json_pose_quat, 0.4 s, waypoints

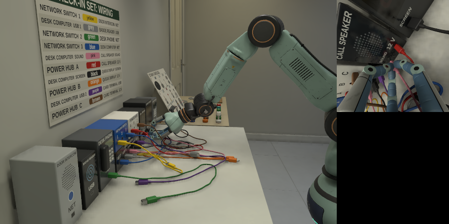R 628 -148 38, 85 0 -53, -53 0 -85, 3, tips 0 -5 145, 11 4 146, -11 4 146. Base. Camera 354 903 381, 18 -96 -22, -98 -19 -1
{"arm": {"position": [0.628, -0.148, 0.038], "rotation": [0.345, -0.617, 0.619, -0.343], "gripper": 0.003, "thumb": [0.000, -0.005, 0.145], "index": [0.011, 0.004, 0.146], "middle": [-0.011, 0.004, 0.146]}, "base": [0.000, 0.000, 0.000]}

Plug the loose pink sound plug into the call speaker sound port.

{"arm": {"position": [0.634, -0.146, 0.035], "gripper": 0.000, "thumb": [0.000, 0.003, 0.140], "index": [-0.007, -0.004, 0.136], "middle": [0.007, -0.003, 0.136]}}
